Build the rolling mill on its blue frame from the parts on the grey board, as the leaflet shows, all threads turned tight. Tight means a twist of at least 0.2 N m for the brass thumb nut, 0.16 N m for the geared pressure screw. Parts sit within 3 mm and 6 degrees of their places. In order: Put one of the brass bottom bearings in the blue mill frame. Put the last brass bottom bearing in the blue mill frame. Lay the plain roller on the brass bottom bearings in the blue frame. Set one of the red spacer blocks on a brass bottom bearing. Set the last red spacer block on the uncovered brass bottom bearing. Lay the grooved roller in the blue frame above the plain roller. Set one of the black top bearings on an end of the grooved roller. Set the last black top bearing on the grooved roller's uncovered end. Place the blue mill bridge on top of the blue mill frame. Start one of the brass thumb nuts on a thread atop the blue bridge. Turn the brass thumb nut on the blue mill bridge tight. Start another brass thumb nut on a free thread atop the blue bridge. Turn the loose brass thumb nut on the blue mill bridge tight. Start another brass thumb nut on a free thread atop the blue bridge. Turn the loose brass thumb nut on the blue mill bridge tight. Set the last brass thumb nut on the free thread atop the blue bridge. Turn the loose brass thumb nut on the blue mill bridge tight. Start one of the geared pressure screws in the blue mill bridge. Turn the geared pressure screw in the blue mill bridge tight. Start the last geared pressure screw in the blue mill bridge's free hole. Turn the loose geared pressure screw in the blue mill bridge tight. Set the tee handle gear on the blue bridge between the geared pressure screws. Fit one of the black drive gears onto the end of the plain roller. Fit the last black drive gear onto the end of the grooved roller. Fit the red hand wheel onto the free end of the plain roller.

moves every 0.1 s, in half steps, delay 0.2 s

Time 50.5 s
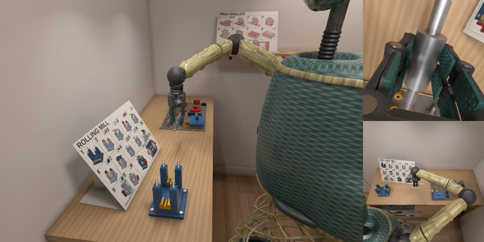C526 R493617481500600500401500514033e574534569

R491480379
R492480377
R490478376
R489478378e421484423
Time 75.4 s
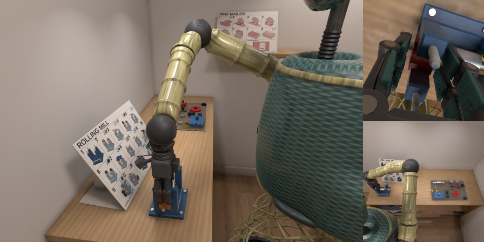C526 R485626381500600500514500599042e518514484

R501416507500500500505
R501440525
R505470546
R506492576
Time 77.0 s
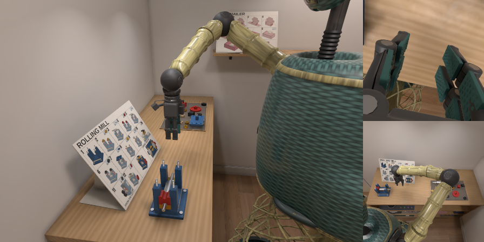C526 R490613455500600499519501598047e559510548

R511512622501504498500
R508512623
R508512623502502501500
R508512623502504501500e574528550
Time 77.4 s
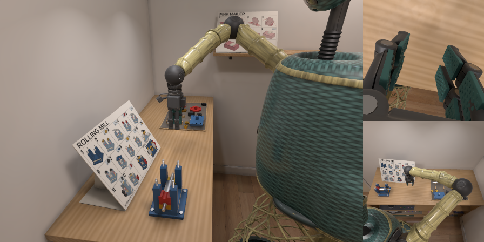C526 R492616486501600499521501598047e576515562

R509512621e571532547
R509514621503502499500
R508514623502504501500
R509512621
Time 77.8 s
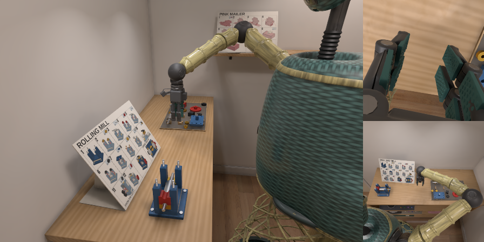C526 R494619514500600499523500597047e592521573

R508514623502504501500
R508514623
R508514623503502499500
R507514621503502499500e540530519
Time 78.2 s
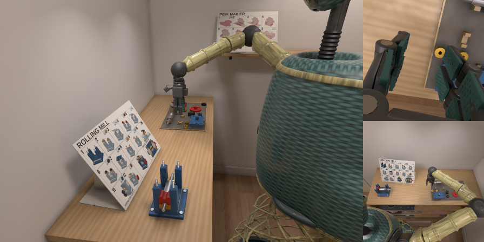C526 R496622538500600499526501597047e605527579

R507516621500504500500
R508516623
R508514623502502501500
R508516619503504499500
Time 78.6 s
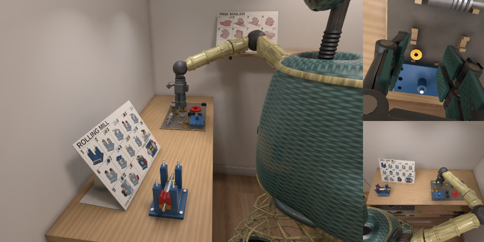C526 R498626569500600499528501596047e613534582

R507516621
R507516621502502501500
R508516623
R507516621504504502500
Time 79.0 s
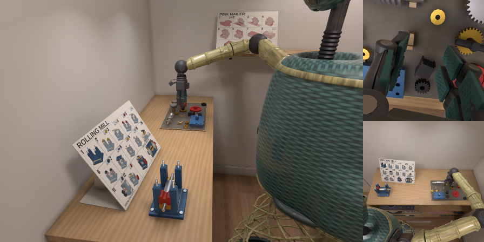C526 R500629592501600499530501595047e616539584

R505514615
R505514597
R503512574
R499516544
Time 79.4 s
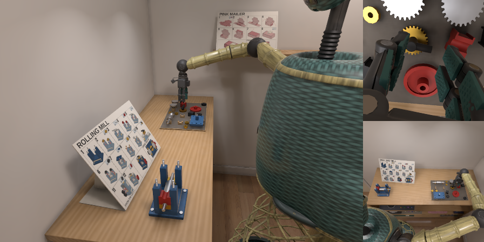C526 R502633619500600499532501595047e613544585

R498518519
R497512501
hold
hold
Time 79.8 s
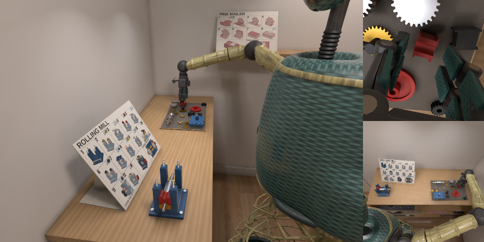C526 R503637628500600500532500595047e611547585

R498498499500500500500
hold
R498500499500500500496
R500508500500502500500
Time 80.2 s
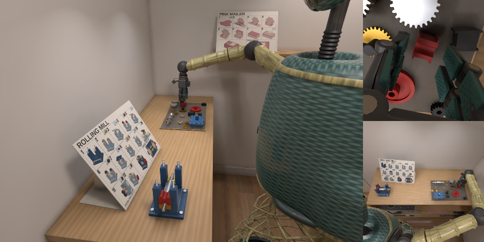C526 R502637628500600500532500595047e611547585

R500518500
R500530500501502498500
R500538500
R500534500
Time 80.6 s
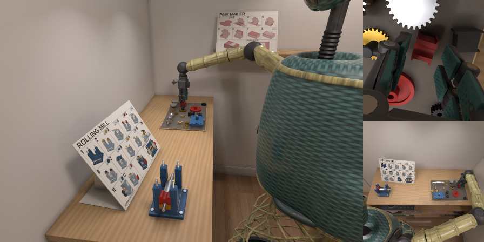C526 R502640628500600500533500595043e610548585

R500522500
R499508497
hold
hold
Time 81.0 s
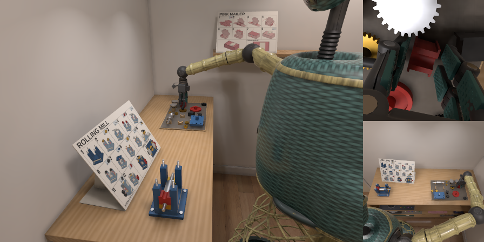C526 R502646628501600500533500594043e608550585

R500498500500502500477
hold
hold
R499500497
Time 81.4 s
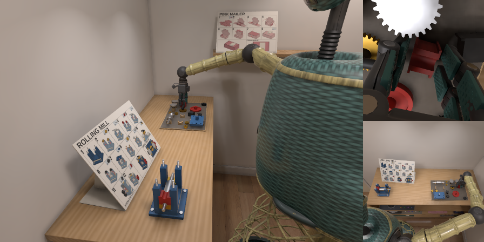C526 R502646628501600500534500594030e608550585

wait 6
R499498497
hold
hold
R498486499
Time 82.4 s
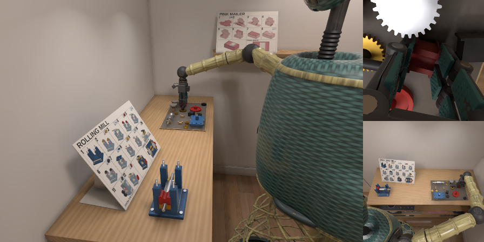C526 R502646628501600500534500594030e608550585

R498468499
R501442498
R502424496
R500422487
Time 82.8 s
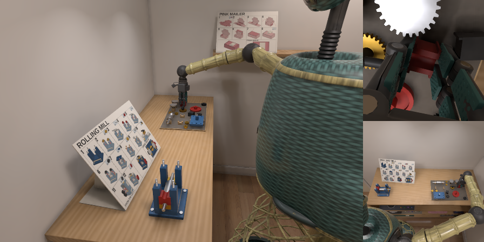C526 R502642628501600500534500594030e610547585

R497432474500498500500e519476498
R496454447
R495476418
R491486392500498500500
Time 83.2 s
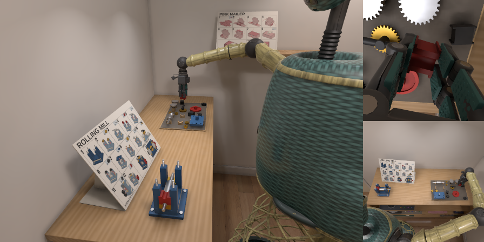C526 R502626622500600500533500594030e614541585

R490484376498496499500
R491484370498496499500
R493486370
R491486370498498499500
